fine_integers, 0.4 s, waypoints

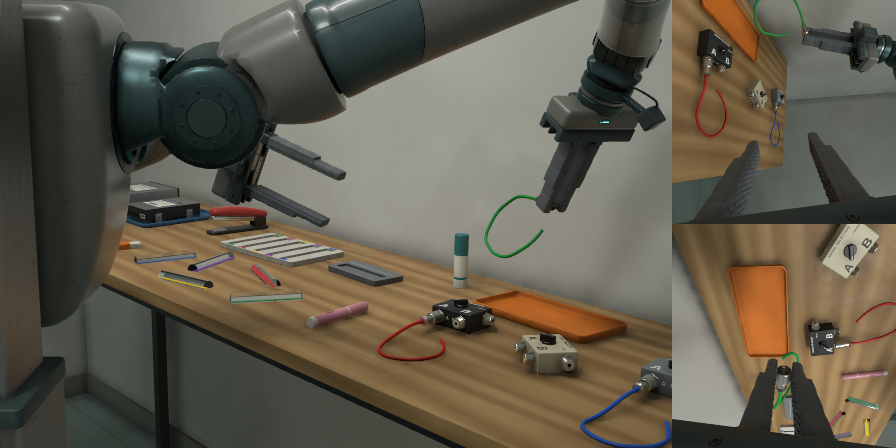R 479 -679 981, 40 24 -89, -44 90 4, 17. L 430 -350 995, -39 -85 -34, -11 -32 94, 60. Camera -847 -363 1218, 98 0 -20, 0 -100 0
47938,-67919,98082,-5979,26111,2002,1737,43029,-35009,99541,18940,-3800,-3123,5991

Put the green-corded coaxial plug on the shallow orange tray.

48839,-71768,85287,-4326,26361,1474,17,43053,-35068,99522,18944,-3799,-3121,5991
